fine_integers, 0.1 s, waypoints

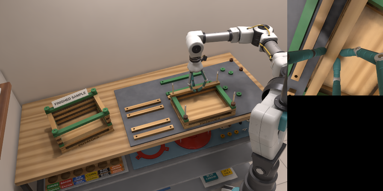R 516 -213 93, -3 -1 -100, -81 59 2, 22, tips 0 -26 199, 15 9 198, -5 7 200. Base. Camera -151 800 1144, 55 -50 -66, -74 -67 -11
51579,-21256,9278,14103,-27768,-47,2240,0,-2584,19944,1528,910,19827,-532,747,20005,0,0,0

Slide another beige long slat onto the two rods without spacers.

51568,-21279,9154,14112,-27785,-39,784,0,-2278,19840,1728,1010,19827,-723,448,19799,-5,53,-1
